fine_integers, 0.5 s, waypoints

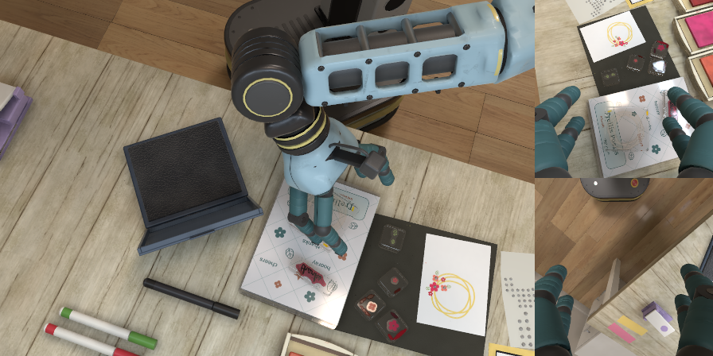R 408 54 253, 0 0 -100, 0 100 0, 112, tips 19 -66 131, 19 66 131, -19 66 131, -19 -66 131. L 310 542 110, -27 50 -82, 88 47 0, 88, tips 19 52 131, 19 -52 131, -19 -52 131, -19 52 131. Camera 486 663 738, -15 -30 -94, -90 44 1
40842,5431,25339,9,-31404,34,11170,1860,-6583,13117,1857,6567,13122,-1857,6567,13123,-1857,-6567,13122,31010,54179,11003,-13300,-22241,-4171,8786,1856,5197,13122,1857,-5209,13114,-1857,-5208,13114,-1857,5205,13116

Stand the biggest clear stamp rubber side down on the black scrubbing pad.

40834,5430,25341,9,-31415,18,11170,1860,-6583,13116,1857,6567,13123,-1857,6567,13123,-1857,-6567,13123,30988,54878,8529,-13303,-22244,-4171,8749,1856,5219,13119,1857,-5109,13114,-1857,-5108,13114,-1857,5105,13116
